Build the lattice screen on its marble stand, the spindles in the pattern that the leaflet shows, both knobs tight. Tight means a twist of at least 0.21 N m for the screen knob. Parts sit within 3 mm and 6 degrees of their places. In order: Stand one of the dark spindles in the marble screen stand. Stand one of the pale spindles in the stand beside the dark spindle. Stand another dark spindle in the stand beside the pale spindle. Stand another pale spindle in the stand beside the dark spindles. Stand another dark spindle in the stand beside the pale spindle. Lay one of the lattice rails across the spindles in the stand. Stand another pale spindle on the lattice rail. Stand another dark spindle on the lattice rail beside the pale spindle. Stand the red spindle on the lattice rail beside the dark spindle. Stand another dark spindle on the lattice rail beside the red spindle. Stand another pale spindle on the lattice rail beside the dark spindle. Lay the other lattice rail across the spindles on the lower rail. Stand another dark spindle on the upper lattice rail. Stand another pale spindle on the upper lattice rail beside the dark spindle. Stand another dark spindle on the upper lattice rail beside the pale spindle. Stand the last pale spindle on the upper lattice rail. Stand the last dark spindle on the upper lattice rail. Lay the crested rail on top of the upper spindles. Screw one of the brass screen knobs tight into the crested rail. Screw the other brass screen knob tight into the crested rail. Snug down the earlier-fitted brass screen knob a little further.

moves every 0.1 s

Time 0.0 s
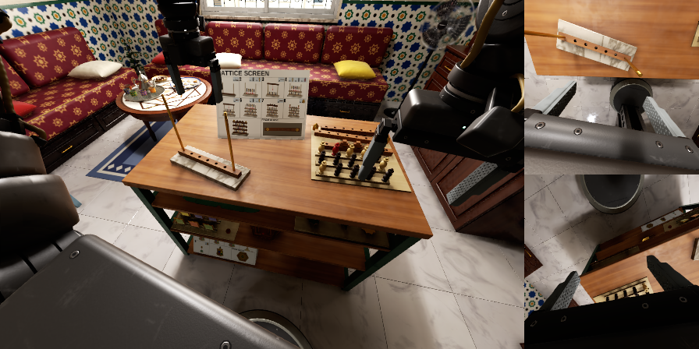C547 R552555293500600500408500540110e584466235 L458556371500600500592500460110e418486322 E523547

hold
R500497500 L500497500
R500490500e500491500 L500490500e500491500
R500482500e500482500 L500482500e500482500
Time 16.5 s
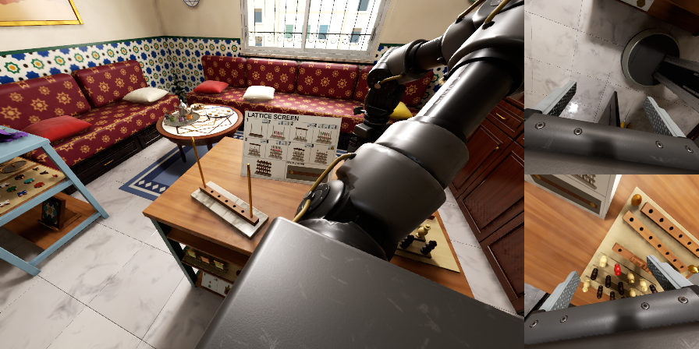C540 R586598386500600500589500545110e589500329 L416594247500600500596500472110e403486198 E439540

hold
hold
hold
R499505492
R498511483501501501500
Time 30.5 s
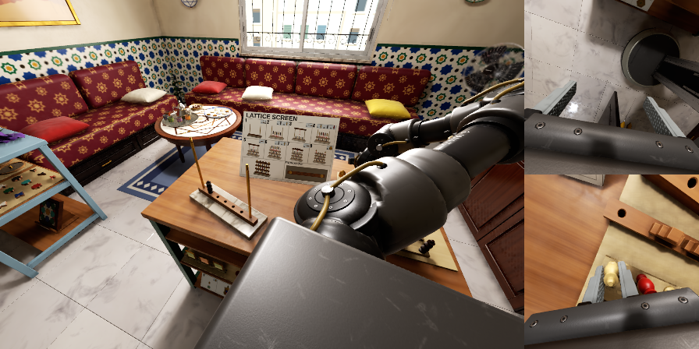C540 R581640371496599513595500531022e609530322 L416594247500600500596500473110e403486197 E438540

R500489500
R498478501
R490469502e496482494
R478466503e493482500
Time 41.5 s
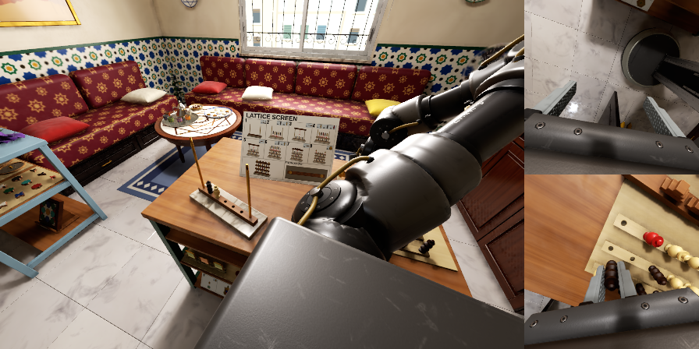C540 R575624355500600500594500535020e601510319 L416595247500600500596500473110e403486197 E438540

R446477510
R446479509
R445480509
R445481510
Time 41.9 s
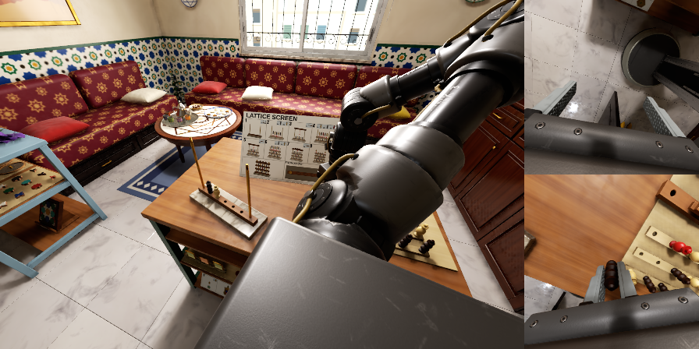C540 R553615359501600500594499535020e592505330 L416594247500600500596500473110e403486197 E438540

R445482511
R445483512
R444484512
R443486514
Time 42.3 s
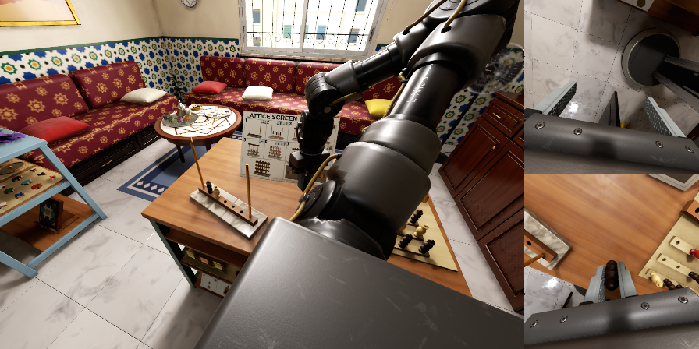C540 R531609364501600500594499535020e580503343 L416594247500600500596500473110e403486197 E438540

R443489515
R443495518
R445501520
R446507520
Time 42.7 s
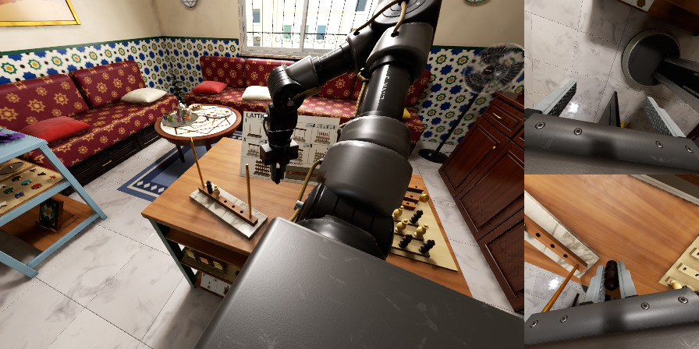C540 R509607371501600499594500535020e563506357 L416595247500600500596500473110e403486197 E438540

R445511517
R444515511
R443516504
R443517498
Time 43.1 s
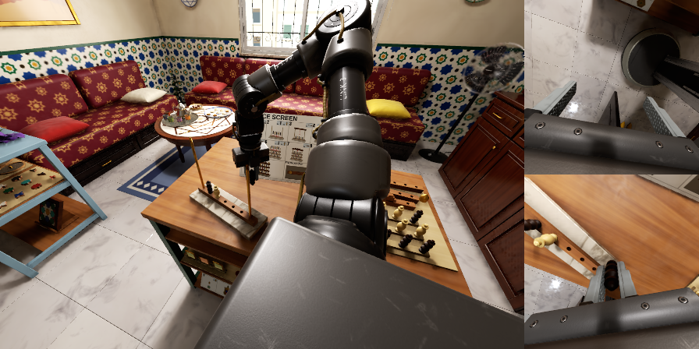C540 R487613375501600499594499535020e541509367 L416595247500600500596500473110e403486197 E438540

R444518493
R448519491
R453521490
R465520493
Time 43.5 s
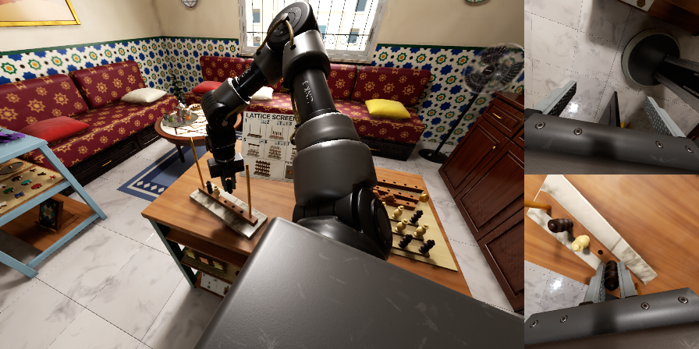C540 R468622371501600500594499535020e517510370 L416595247500600500596500473110e403486197 E438540

R478518496
R490511499
hold
hold
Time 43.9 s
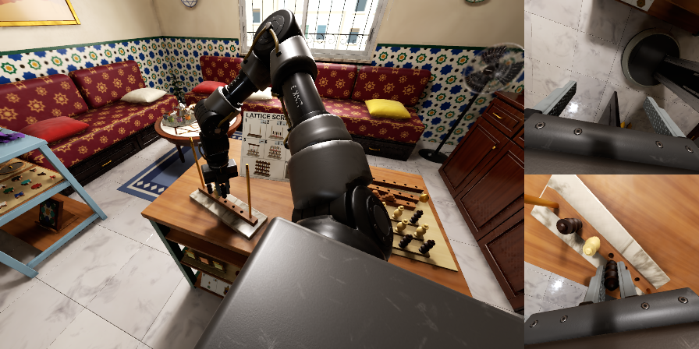C540 R464626371500600500594500535020e509513370 L416594247500600500596500473110e403486197 E438540

hold
hold
R499507502
R498514504
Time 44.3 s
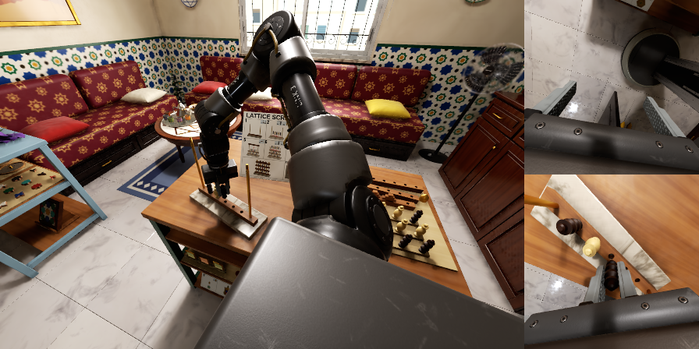C540 R464627372500600500594500535020e509514370 L416595247500600500596500473110e403486198 E438540

R498517504
R499515502
R500512500
R500510500
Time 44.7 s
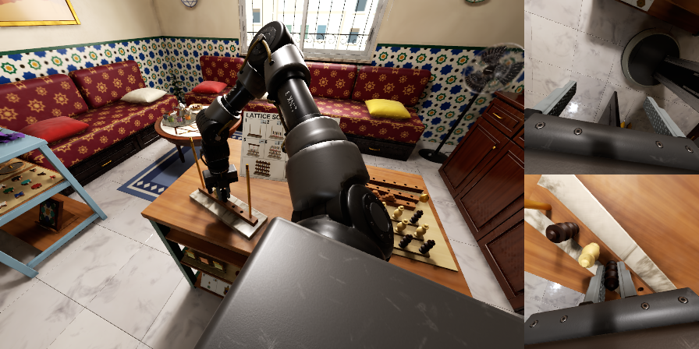C540 R463633372500600500594500535020e507518372 L416595247500600500596500473110e403486197 E438540

R500506500
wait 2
R500500500
hold
R500500500500500500516
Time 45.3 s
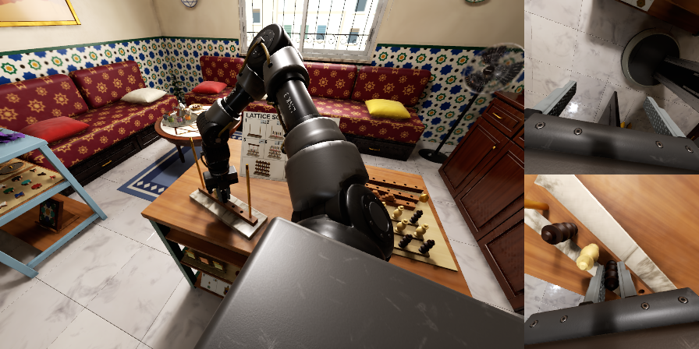C540 R463634372500600500594500535020e506519372 L416595247500600500596500473110e403486197 E438540

hold
hold
hold
hold
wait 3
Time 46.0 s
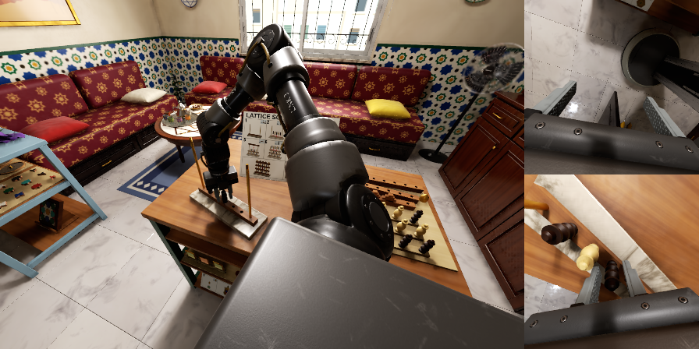C540 R463634372500600500594500535036e506519372 L416595247500600500596500473110e403486197 E438540

R500489500
R501477500
R504462500
R510454500
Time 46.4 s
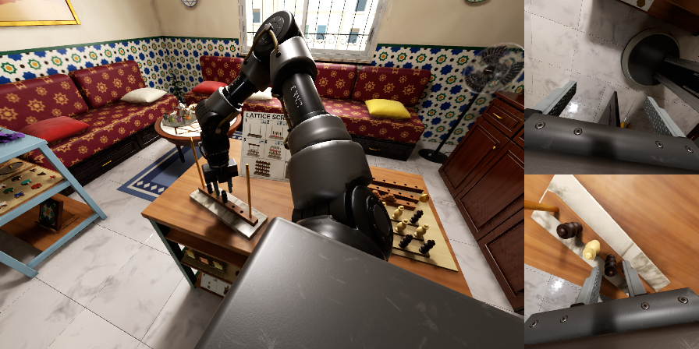C540 R464624372500600500594500535036e510514370 L416595247500600500596500473110e403486197 E438540

R521451501499499500500
R532455503498499499500
R543464504498499499500
R550471505498498498500
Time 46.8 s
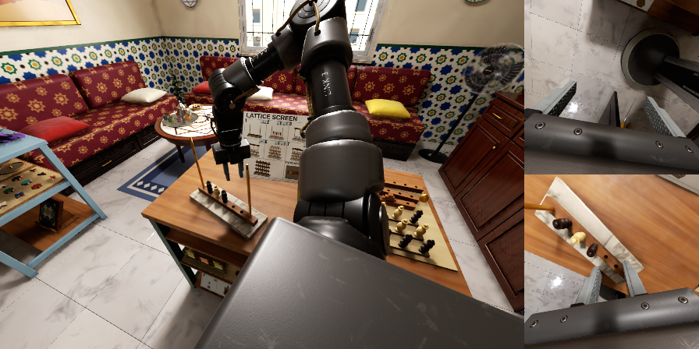C540 R478607374500600498593501536036e527504366 L416595247500600500596500473110e403486197 E438540

R555478505
R556483505498498499503e556499488
R557488504498498499500
R559491505
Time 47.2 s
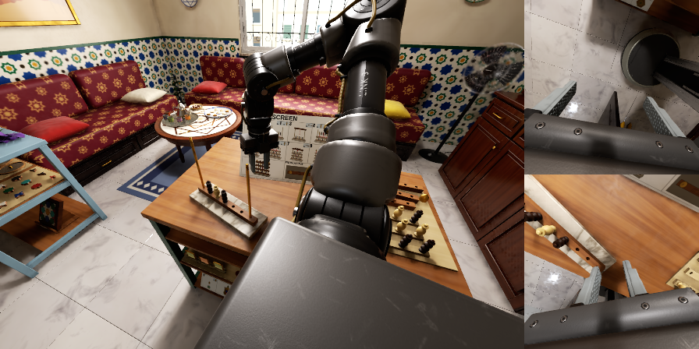C540 R500600375501600496592501539039e551504362 L416594247500600500596500473110e403486197 E438540

R559495505499499498500
R560498505499499498500
R560501504499499498500
R559504502499499499503
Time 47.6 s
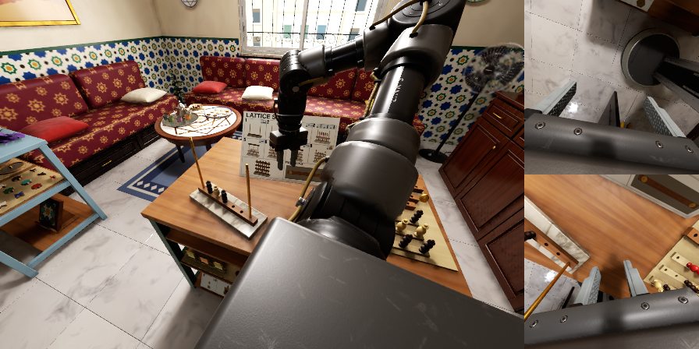C540 R523600377502600494592501540042e570506354 L416594247500600500596500473110e403486197 E438540

R559507499499499499500
R559509497
R559511495499499498500
R557513493499499498500
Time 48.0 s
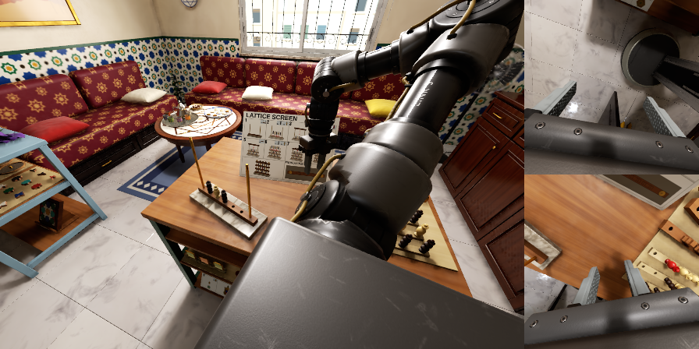C540 R546604375503600492591501541042e582506343 L416594247500600500596500473110e403486197 E438540

R556514491499499498500
R556515490499499499500
R556516489499499499500
R555517488499499499500
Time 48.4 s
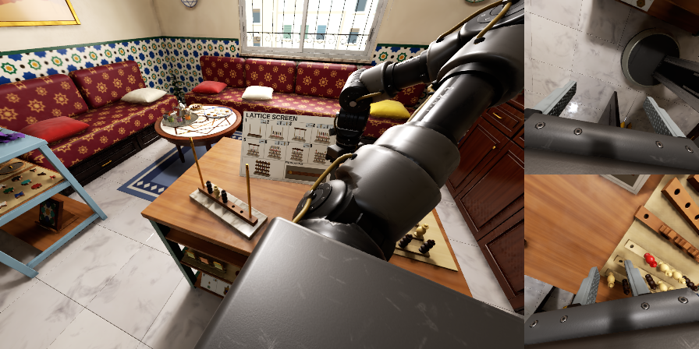C540 R568610371504600491591500542042e591506333 L416594247500600500596500473110e403486197 E438540

R555517487499498499500
R555518488499498499500
R554518488499499499500
R553519487498499499500
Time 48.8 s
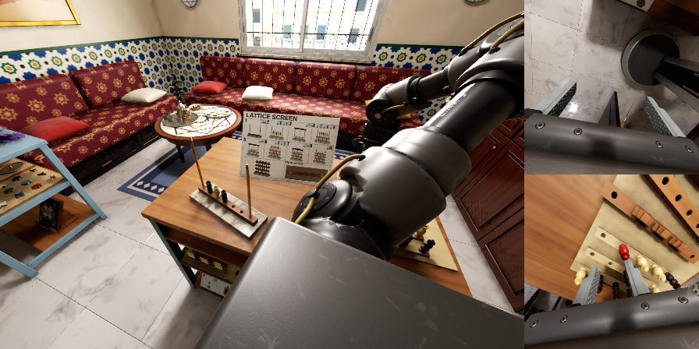C540 R587617367505599489590501544042e597508326 L416594247500600500596500473110e403486197 E438540

R551519488
R546518489499499498500
R536516492
R525513494500499499500
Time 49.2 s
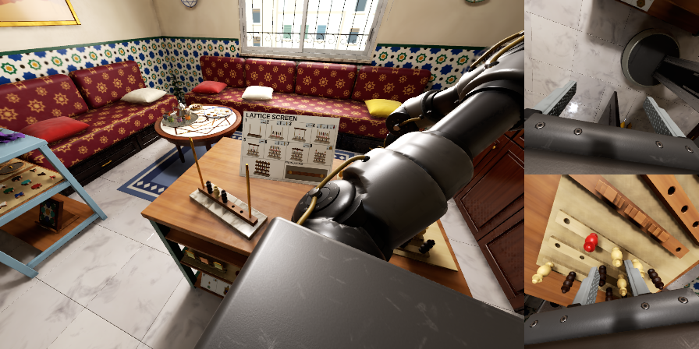C540 R607625362506599488589500545042e600512324 L416594247500600500596500473110e403486197 E438540

R513508497
hold
hold
hold
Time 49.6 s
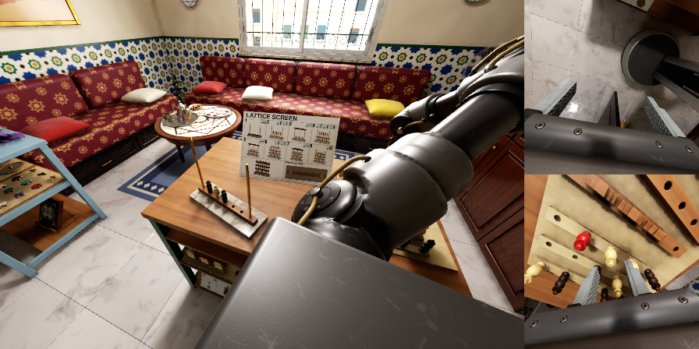C540 R609626361506599488589500546042e601514324 L416594247500600500596500473110e403486197 E438540

hold
R500508499
R500517499
R500525500
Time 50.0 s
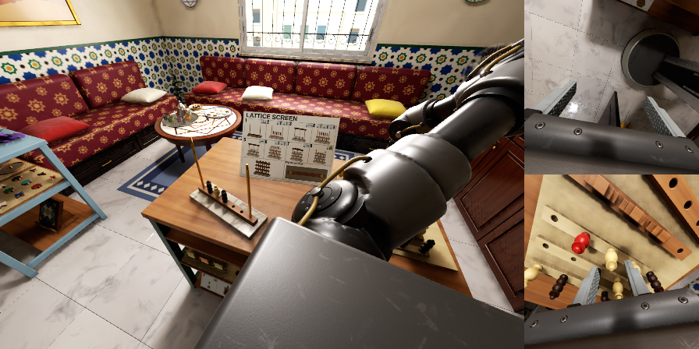C540 R609630361506599488589500546042e602516325 L416594247500600500596500473110e403486197 E438540

R500527501
R499525500
R500518499
R500510499
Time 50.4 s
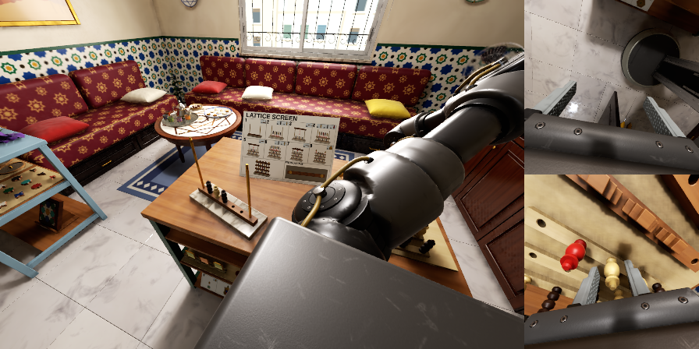C540 R609639361506599488589500546042e603522328 L416594247500600500596500473110e403486197 E438540

hold
hold
R500499500500500500460
R500499500500500500460
R500499500500500500460
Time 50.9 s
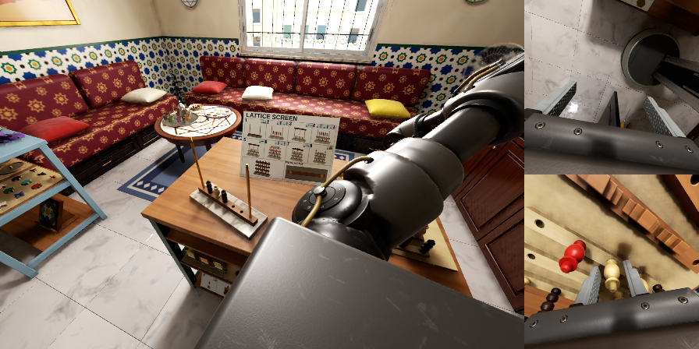C540 R609640361506599488589500546038e603523329 L416594247500600500596500473110e403486197 E438540

R500500500500500500470
hold
hold
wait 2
R500489500e500495496
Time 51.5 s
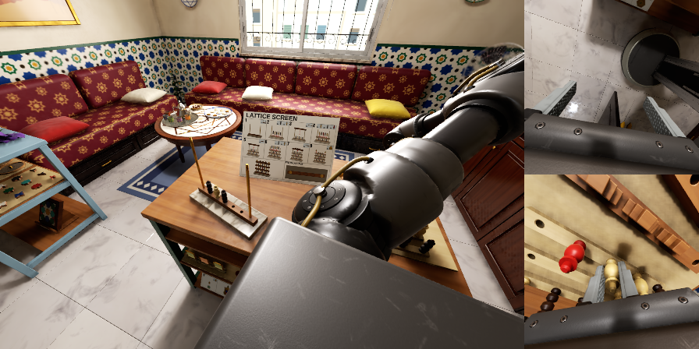C540 R609640361506599488589500546022e603523329 L416594247500600500596500473110e403486197 E438540

R499478502e498487493
R496469511e493482498
R491467521e488483507
R482468531e484485515
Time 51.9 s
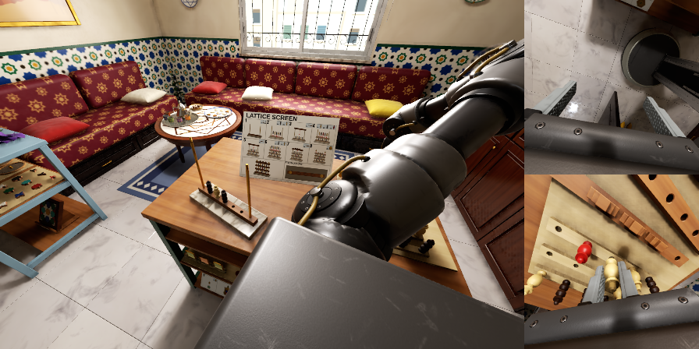C540 R607628367506599488589500546022e601517328 L416594247500600500596500473110e403486198 E438540

R471471534e482488519
R458476528e482490519
R448481519e484492516
R442484511e486494515
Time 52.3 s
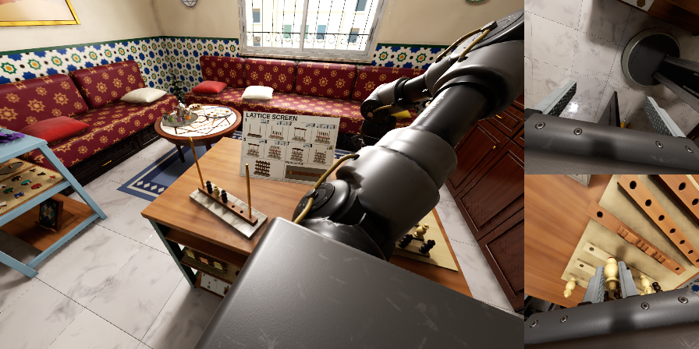C540 R590618377507599488589500546022e594512335 L416594247500600500596500473110e403486197 E438540

R441486508e487497515
R440488506
R441490505
R441490504
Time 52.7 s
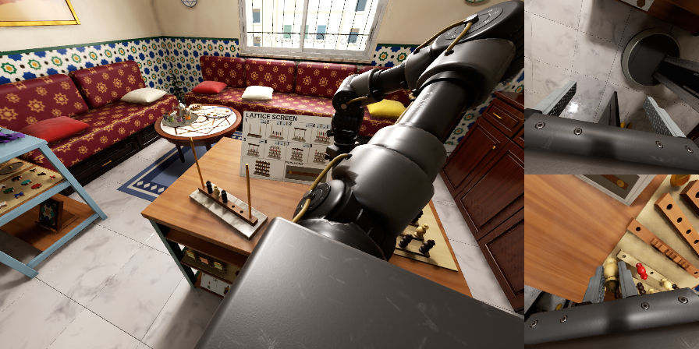C540 R566614380507599488589500546022e588512341 L416594247500600500596500473110e403486197 E438540

R439490503
R439491502
R439492501
R440493501e470504527
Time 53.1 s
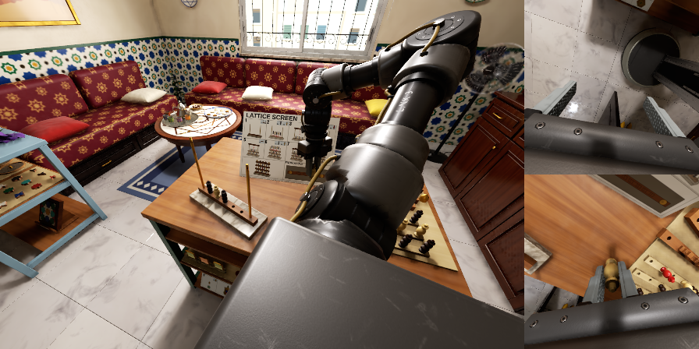C540 R542610381507599488589500546022e580514351 L416594247500600500596500473110e403486197 E438540

R439494500e465501527
R439495498e459495524
R438496497e458500524
R438499495e456502523
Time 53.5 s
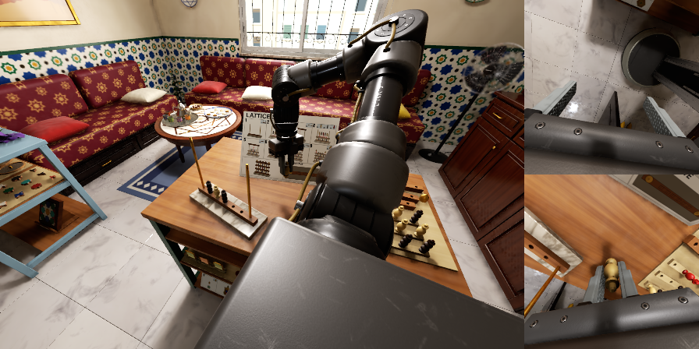C540 R518609380507599488589499546022e565513361 L416594247500600500596500473110e403486197 E438540

R438501494e454502521
R440505491e451498517
R441508488
R443515482
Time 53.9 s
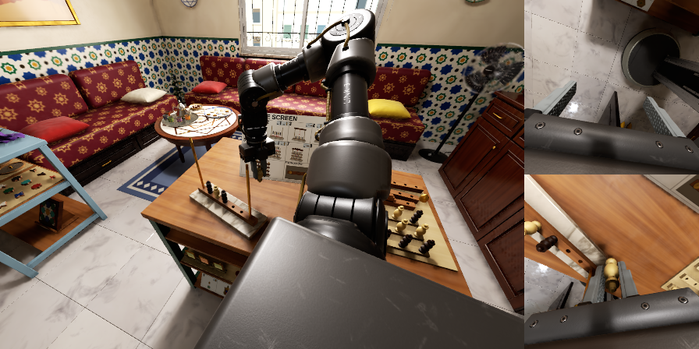C540 R494612376507599488589499546022e545513369 L416595247500600500596500473110e403486197 E438540

R447520478
R452524477
R457525478
R467523483
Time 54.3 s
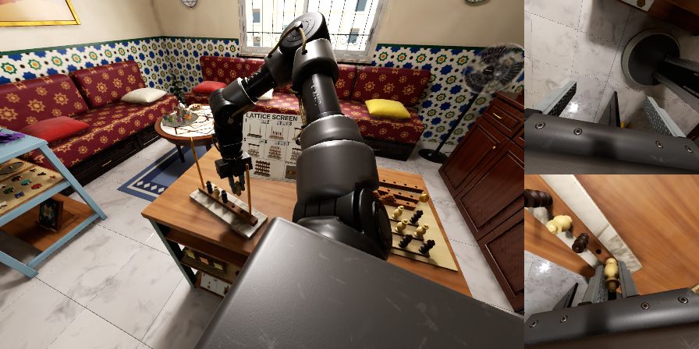C540 R476621367507599488589499546022e524514372 L416595247500600500596500473110e403486197 E438540

R477518488
R488510494
hold
R500500500
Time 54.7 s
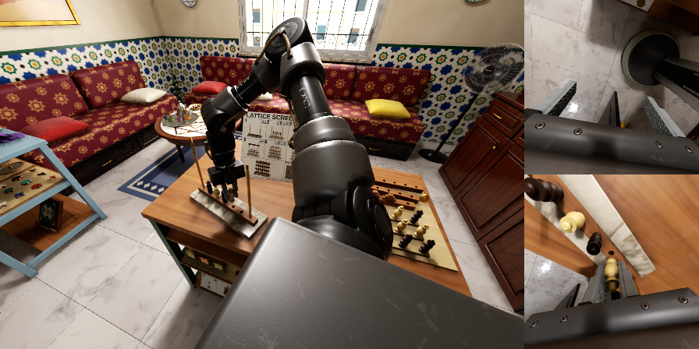C540 R472625365506599488589500546022e516516372 L416595247500600500596500473110e403486197 E438540

hold
hold
R500507501
R500515501
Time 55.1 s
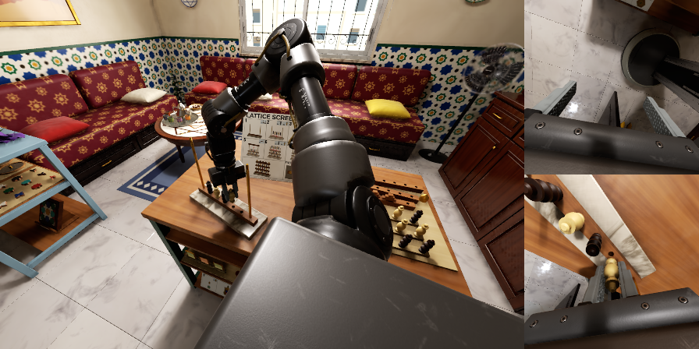C540 R472627365506599488589500546022e516517373 L416595247500600500596500473110e403486197 E438540

R500517501
R500514500
R500512499
R500510499
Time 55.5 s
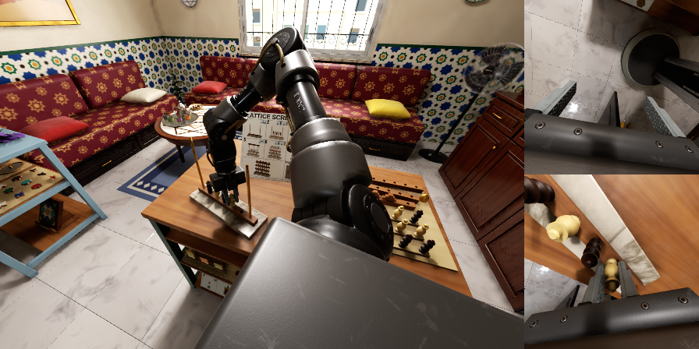C540 R472633365506599488589500546022e513520374 L416595247500600500596500473110e403486197 E438540

R500506500
hold
hold
hold
R500500500500500500514
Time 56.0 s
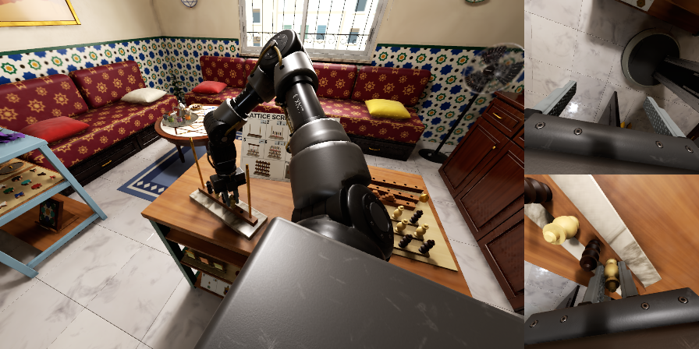C540 R472634365506599488589500546022e513521374 L416595247500600500596500473110e403486197 E438540

hold
hold
hold
hold
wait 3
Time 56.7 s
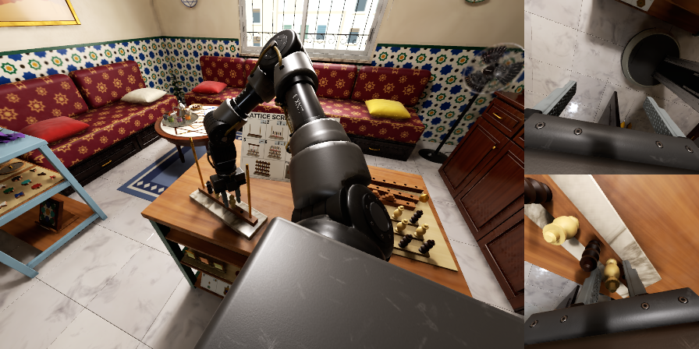C540 R472634366506599488589500546036e513521374 L416595247500600500596500473110e403486197 E438540

R500489500
R501477500
R504462502499499500500
R508453504498499499500
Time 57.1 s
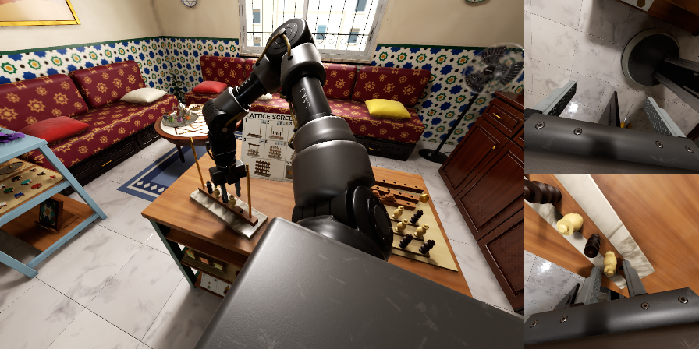C540 R473623366506599487589500546036e516517372 L416595247500600500596500473110e403486197 E438540

R516449509497497498500
R525452513495496497500
R537461512495496497500
R547471508495496497500
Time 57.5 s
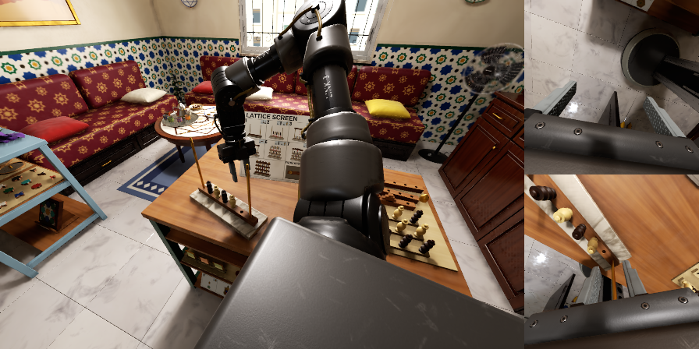C540 R484606370510598482586501550036e529507368 L416595247500600500596500473110e403486197 E438540

R555483502496496497500
R560490498497497497503
R560496493498498497500e550503490
R560500491e547500485
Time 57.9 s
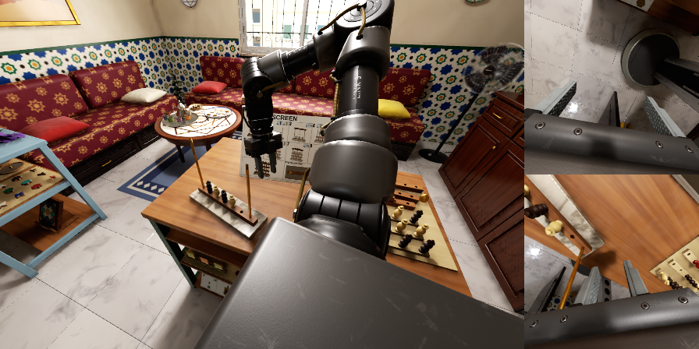C540 R506602369513597478585501553039e548507365 L416594247500600500596500473110e403486197 E438540

R560502490499499498500e546498481
R560504489499498498500e545499479
R559505487e542499477
R559507486499499498500e540495473
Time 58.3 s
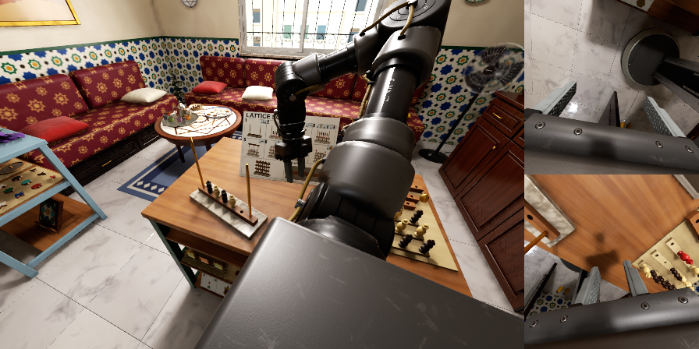C540 R529604364514596477584500555039e567507356 L416594247500600500596500473110e403486197 E438540

R558508485499499499503
R558509483498499499500
R556510481499499498500
R555511480499499498500
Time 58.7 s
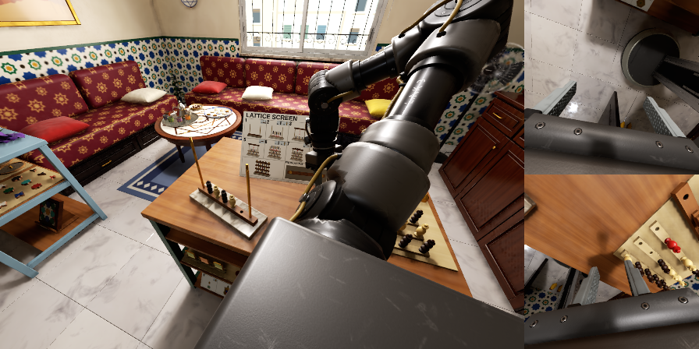C540 R552607357516596476583500556042e580505344 L416594247500600500596500473110e403486197 E438540

R553512479499498498500
R553514477
R551516475499499499500
R550517474498499499500
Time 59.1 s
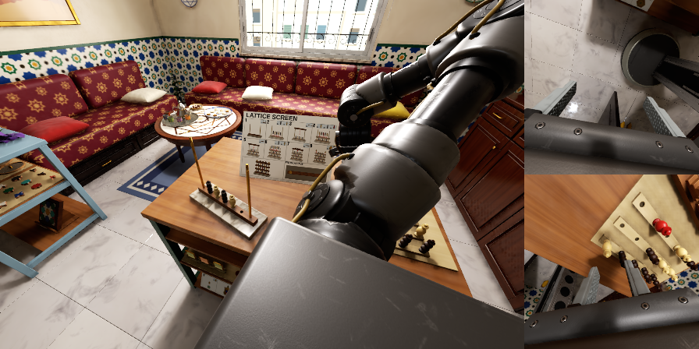C540 R573614348517595475582501557042e589504333 L416594247500600500596500473110e403486197 E438540

R549518473
R548518473499499498500
R545518474499498498500
R541518476
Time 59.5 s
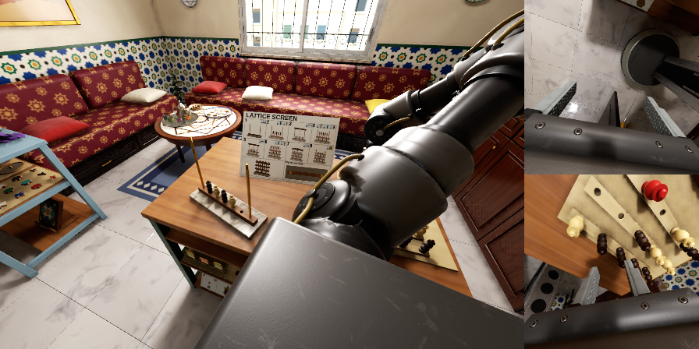C540 R591621337519594473581500559042e596506324 L416594247500600500596500473110e403486197 E438540

R533517481499499499500
R523514487
R512509493
hold
